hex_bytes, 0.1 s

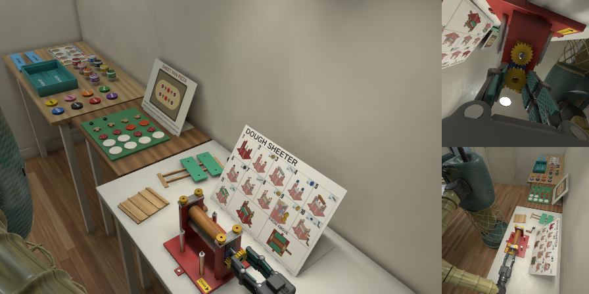R 86 785 590, -62 -1 79, -79 0 -62, 39. Base. Camera 913, 2 58 82, 100 -3 0

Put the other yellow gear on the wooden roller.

80480081A80080A808C4B800800800
